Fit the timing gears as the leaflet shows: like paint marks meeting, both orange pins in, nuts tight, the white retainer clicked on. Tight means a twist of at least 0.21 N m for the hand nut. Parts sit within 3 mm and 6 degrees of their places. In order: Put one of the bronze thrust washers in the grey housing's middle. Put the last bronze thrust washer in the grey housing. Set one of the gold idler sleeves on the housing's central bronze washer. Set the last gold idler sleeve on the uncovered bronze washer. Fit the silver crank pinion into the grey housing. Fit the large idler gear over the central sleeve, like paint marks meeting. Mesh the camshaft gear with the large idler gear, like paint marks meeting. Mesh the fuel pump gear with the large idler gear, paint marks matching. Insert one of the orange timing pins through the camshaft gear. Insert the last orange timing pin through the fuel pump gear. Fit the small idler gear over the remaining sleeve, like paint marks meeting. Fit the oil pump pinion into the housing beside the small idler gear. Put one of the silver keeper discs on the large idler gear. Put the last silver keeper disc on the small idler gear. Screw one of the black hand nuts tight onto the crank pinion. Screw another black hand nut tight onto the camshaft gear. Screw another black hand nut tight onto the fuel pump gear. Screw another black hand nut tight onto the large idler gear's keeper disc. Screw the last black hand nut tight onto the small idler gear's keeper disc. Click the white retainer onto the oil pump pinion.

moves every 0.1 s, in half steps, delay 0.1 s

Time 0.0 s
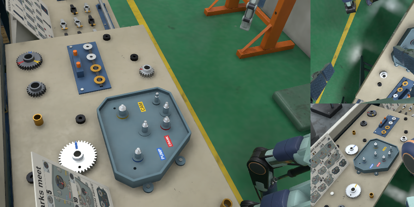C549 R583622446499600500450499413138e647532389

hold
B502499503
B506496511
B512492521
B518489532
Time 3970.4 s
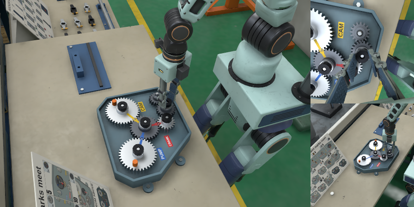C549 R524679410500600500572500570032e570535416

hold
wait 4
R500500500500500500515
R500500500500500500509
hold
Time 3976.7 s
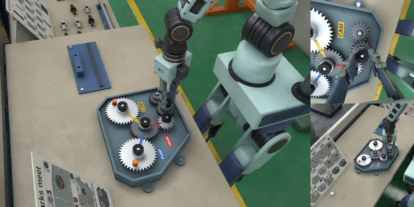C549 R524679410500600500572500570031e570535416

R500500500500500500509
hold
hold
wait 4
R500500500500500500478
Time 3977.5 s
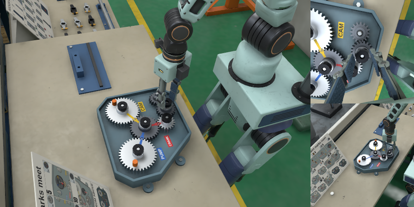C549 R524679410500600500572500570040e570535416

hold
hold
hold
hold
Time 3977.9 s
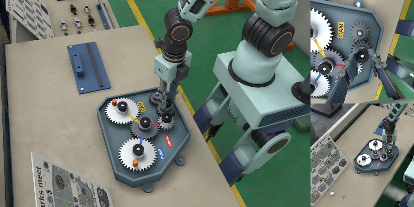C549 R524679410500600500572500570032e570535416

hold
hold
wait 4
R500500500500500500514
R500500500500500500509
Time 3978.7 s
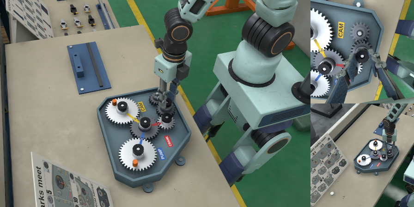C549 R524679410500600500572500570032e570535416

hold
hold
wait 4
R500500500500500500478
hold
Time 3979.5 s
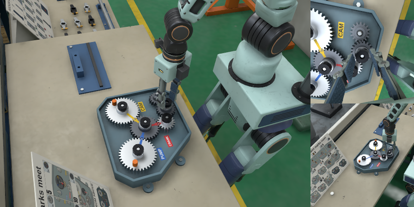C549 R524679410500600500572500570040e570535416

hold
hold
hold
hold
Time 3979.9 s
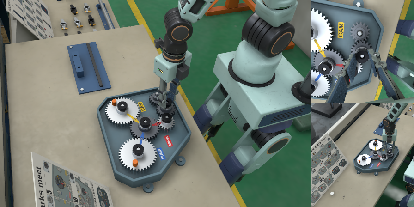C549 R524679410500600500572500570032e570535416

hold
hold
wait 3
R500500500500500500515
R500500500500500500509
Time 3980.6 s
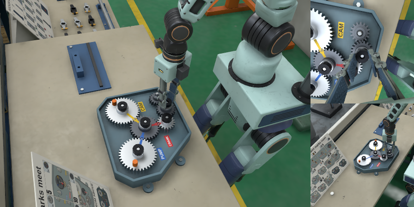C549 R524679410500600500572500570031e570535416

hold
hold
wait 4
R500500500500500500478
hold
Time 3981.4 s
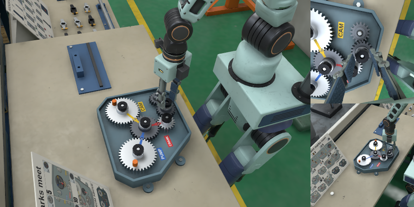C549 R524679410500600500572500570040e570535416

hold
hold
hold
hold
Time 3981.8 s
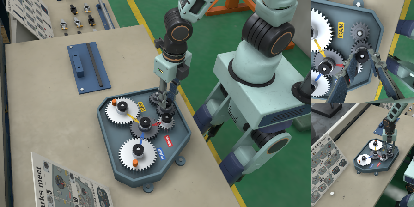C549 R524679410500600500572500570032e570535416

hold
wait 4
R500500500500500500514
R500500500500500500509
hold
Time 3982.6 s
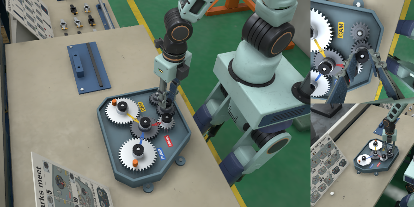C549 R524679410500600500572500570036e570535416

hold
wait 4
R500500500500500500478
hold
hold
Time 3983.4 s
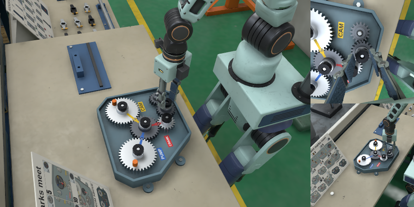C549 R524679410500600500572500570035e570535416

hold
hold
hold
hold
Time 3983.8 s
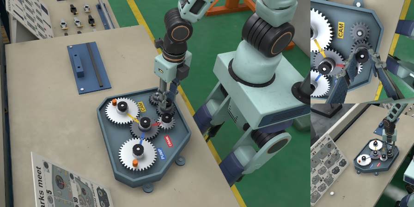C549 R524679410500600500572500570031e570535416

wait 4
R500500500500500500514
R500500500500500500509
hold
hold
hold
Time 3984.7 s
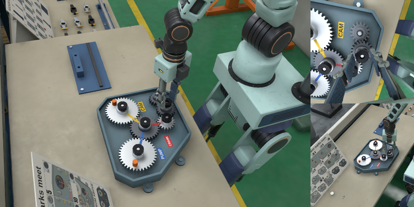C549 R524679410500600500572500570040e570535416

hold
hold
hold
R500500500500500500478
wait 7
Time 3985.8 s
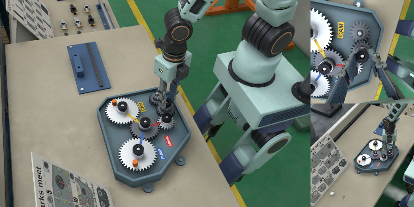C549 R524679410500600500572500570032e570535416

hold
hold
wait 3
R500500500500500500514
R500500500500500500509
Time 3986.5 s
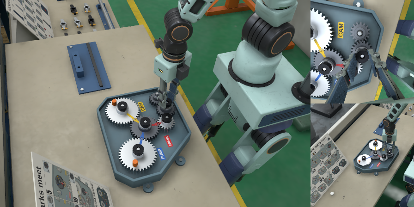C549 R524679410500600500572500570031e570535416

hold
hold
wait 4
R500500500500500500478
hold
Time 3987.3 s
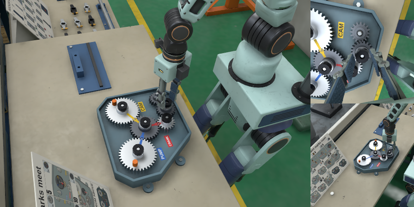C549 R524679410500600500572500570040e570535416

hold
hold
hold
hold
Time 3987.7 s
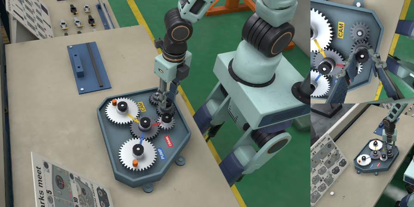C549 R524679410500600500572500570032e570535416

hold
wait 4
R500500500500500500515
R500500500500500500509
hold
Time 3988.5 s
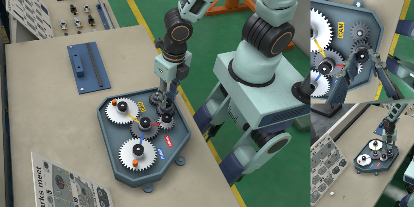C549 R524679410500600500572500570033e570535416

hold
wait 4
R500500500500500500478
hold
hold
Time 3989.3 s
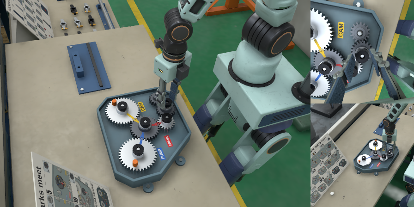C549 R524679410500600500572500570039e570535416

hold
hold
hold
hold
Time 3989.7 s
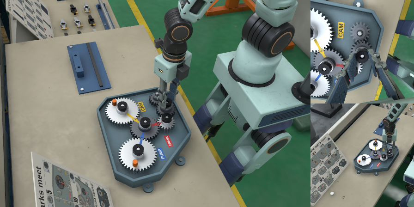C549 R524679410500600500572500570031e570535416

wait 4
R500500500500500500515
R500500500500500500509
hold
hold
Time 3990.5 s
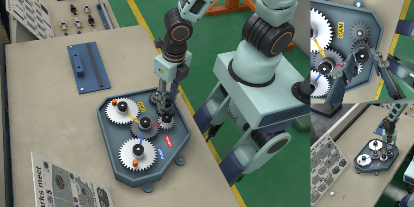C549 R524679410500600500572500570040e570535416

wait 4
R500500500500500500478
hold
hold
hold
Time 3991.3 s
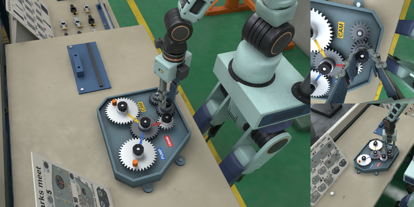C549 R524679410500600500572500570032e570535416

hold
hold
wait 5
R500500500500500500515
R500500500500500500509
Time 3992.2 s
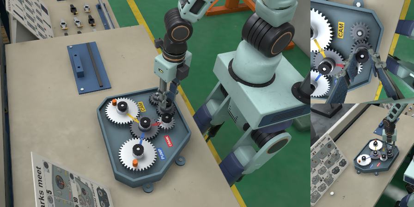C549 R524679410500600500572500570031e570535416

hold
hold
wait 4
R500500500500500500478
hold
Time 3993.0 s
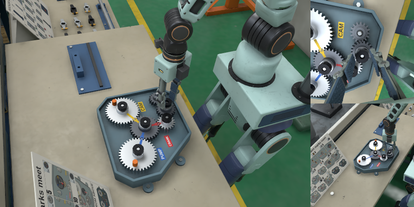C549 R524679410500600500572500570040e570535416

hold
hold
hold
hold
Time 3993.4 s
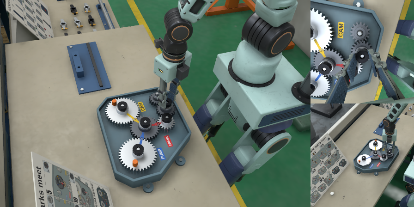C549 R524679410500600500572500570032e570535416

hold
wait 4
R500500500500500500515
R500500500500500500509
hold
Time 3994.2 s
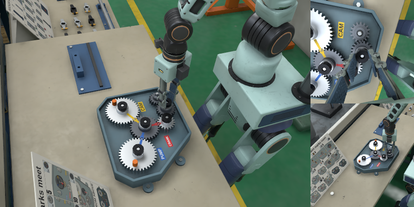C549 R524679410500600500572500570035e570535416

hold
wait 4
R500500500500500500478
hold
hold
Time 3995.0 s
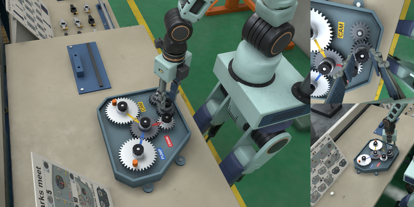C549 R524679410500600500572500570037e570535416

hold
hold
hold
hold
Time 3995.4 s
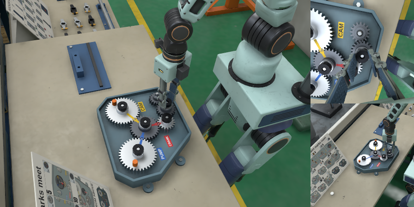C549 R524679410500600500572500570031e570535416

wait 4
R500500500500500500515
R500500500500500500509
hold
hold
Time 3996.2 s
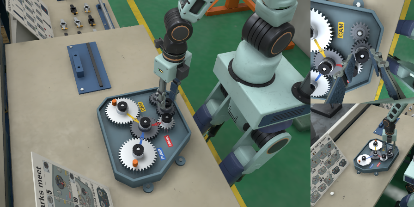C549 R524679410500600500572500570041e570535416

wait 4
R500500500500500500478
hold
hold
hold
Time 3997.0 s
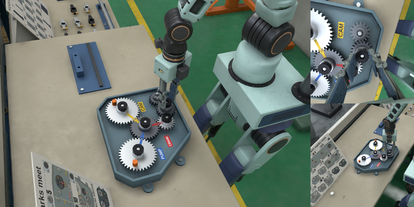C549 R524679410500600500572500570032e570535416

hold
hold
hold
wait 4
R500500500500500500515
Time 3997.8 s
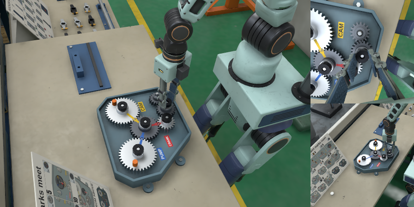C549 R524679410500600500572500570031e570535416

R500500500500500500509
hold
hold
hold
